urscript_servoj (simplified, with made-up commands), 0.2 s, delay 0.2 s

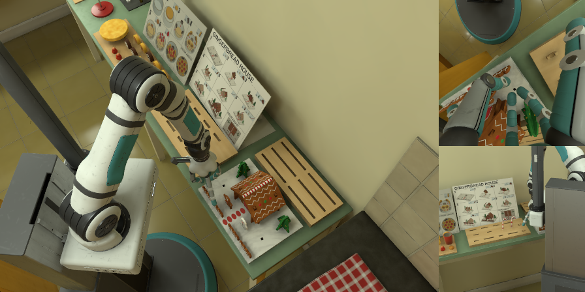R joints -55 39 128 -16 15 32, 286 294 95, 4 -7 -100, 78 63 -2, 19, tips 0 -18 147, 112 -37 129, 10 14 147, -10 14 147, -110 -36 132. Torso joints 865. Base. Camera 463 -302 1370, -9 50 -86, 99 9 -6
servoj([-0.9628, 0.6805, 2.2412, -0.2807, 0.2675, 0.5531])
rq_move(224)
set_thumb([0.000, -0.018, 0.147])
set_index([0.112, -0.037, 0.129])
set_middle([0.010, 0.014, 0.147])
set_ring([-0.010, 0.014, 0.147])
set_little([-0.110, -0.036, 0.132])
set_torso([0.865])
set_base([0.000, 0.000, 0.0000])

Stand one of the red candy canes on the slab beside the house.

servoj([-1.0708, 0.6946, 2.0549, 0.0529, 0.3763, 0.1620])
rq_move(222)
set_index([0.112, -0.036, 0.129])
set_middle([0.010, 0.015, 0.147])
set_ring([-0.011, 0.015, 0.147])
set_little([-0.113, -0.037, 0.128])
